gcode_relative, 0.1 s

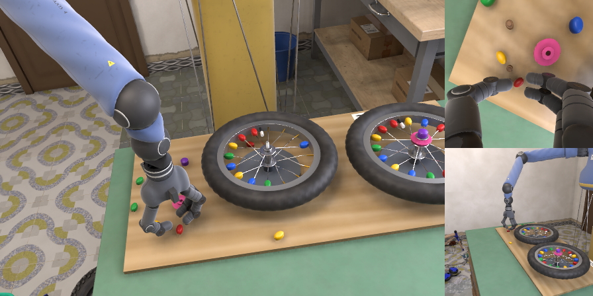R 753 -377 36, 1 0 -100, -40 92 0, 21, tips 0 -23 159, 15 21 160, -15 21 160. Camera 1360 -313 789, -74 9 -67, 22 97 -11

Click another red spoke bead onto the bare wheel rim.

G91 G1 X-0.3 Y0.0 Z-3.5 A-0.1 B0.0 C0.4 S21.3
